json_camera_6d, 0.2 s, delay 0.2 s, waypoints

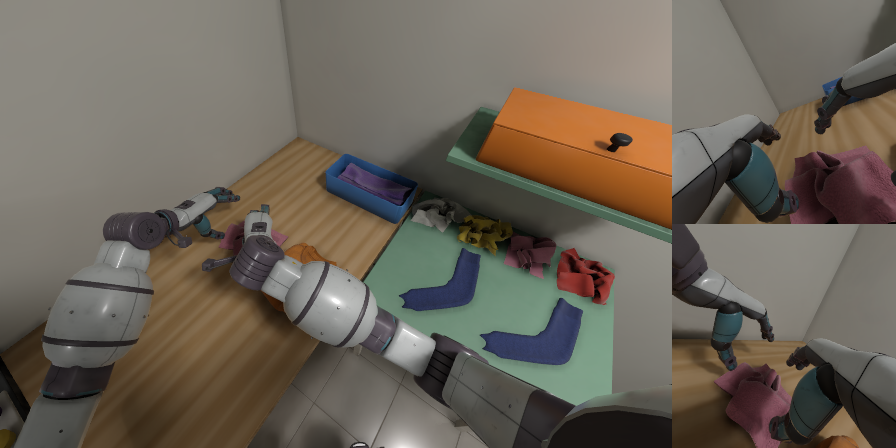R -224 50 755, -20 37 90, -3 -93 38, 103, tips 21 22 153, 31 140 148, 6 149 151. L -339 -3 794, 20 39 90, -21 91 -35, 106, tips 21 -22 153, 32 -146 146, 6 -152 150. Base. Head -7 51. Camera 695, 0 -63 -78
{"right": {"position": [-0.224, 0.050, 0.755], "rotation": [-0.978, -0.050, -0.201, -0.030, -0.926, 0.376], "gripper": 0.103, "thumb": [0.021, 0.022, 0.153], "index": [0.031, 0.140, 0.148], "middle": [0.006, 0.149, 0.151]}, "left": {"position": [-0.339, -0.003, 0.794], "rotation": [0.956, 0.122, -0.268, -0.213, 0.913, -0.347], "gripper": 0.106, "thumb": [0.021, -0.022, 0.153], "index": [0.032, -0.146, 0.146], "middle": [0.006, -0.152, 0.150]}, "base": [0.000, 0.000, 0.000], "head": [-0.122, 0.894]}

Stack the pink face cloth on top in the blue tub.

{"right": {"position": [-0.224, 0.052, 0.758], "rotation": [-0.978, -0.050, -0.201, -0.030, -0.926, 0.376], "gripper": 0.104, "thumb": [0.021, 0.022, 0.153], "index": [0.032, 0.148, 0.145], "middle": [0.006, 0.151, 0.151]}, "left": {"position": [-0.339, -0.001, 0.796], "rotation": [0.956, 0.122, -0.268, -0.213, 0.915, -0.342], "gripper": 0.106, "thumb": [0.021, -0.022, 0.153], "index": [0.032, -0.147, 0.146], "middle": [0.006, -0.152, 0.150]}, "base": [0.000, 0.000, 0.000], "head": [-0.122, 0.894]}
